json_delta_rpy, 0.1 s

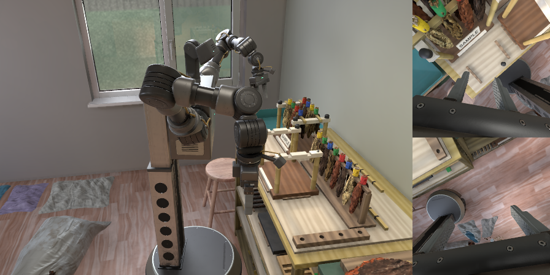R 269 -599 335, 0 0 -100, 0 -100 0, 110. L 381 330 296, 20 -19 -96, -67 -74 0, 46. Camera 226 -1378 931, -8 89 -46, 100 8 -3

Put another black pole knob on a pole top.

{"left": {"position": {"x": -4.8, "y": -13.2, "z": -1.3}, "rotation": {"roll": -1.2, "pitch": -0.9, "yaw": -9.2}}}
